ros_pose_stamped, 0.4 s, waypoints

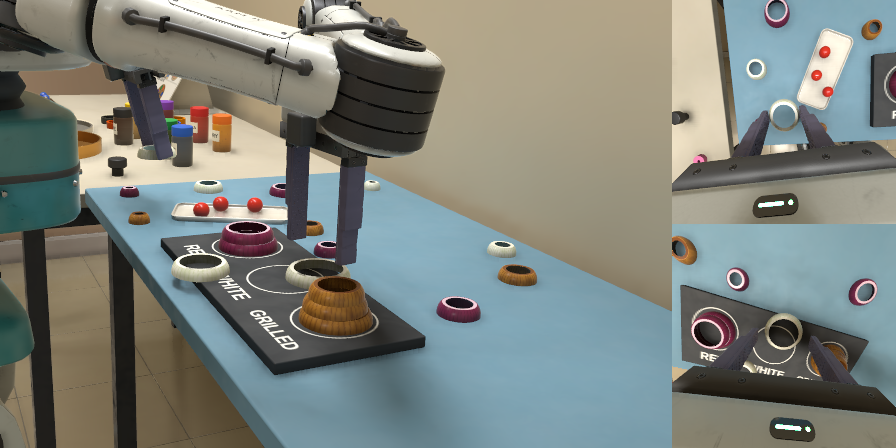R 385 -209 62, 0 0 -100, 0 -100 0, 95. L 361 226 97, 25 -1 -97, -7 -100 -1, 56. Camera -146 -954 361, 57 77 -29, 81 -58 5
right_pose: {position: {x: 0.3850, y: -0.2086, z: 0.0617}, orientation: {x: 1.000, y: 0.000, z: 0.001, w: 0.001}}
right_gripper: {position: 0.0948}
left_pose: {position: {x: 0.3613, y: 0.2257, z: 0.0969}, orientation: {x: 0.991, y: -0.035, z: 0.128, w: 0.002}}
left_gripper: {position: 0.0565}

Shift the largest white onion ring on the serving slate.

right_pose: {position: {x: 0.3847, y: -0.2080, z: 0.0270}, orientation: {x: 1.000, y: 0.000, z: 0.001, w: 0.001}}
left_pose: {position: {x: 0.3614, y: 0.2256, z: 0.0969}, orientation: {x: 0.991, y: -0.035, z: 0.128, w: 0.001}}
left_gripper: {position: 0.0557}
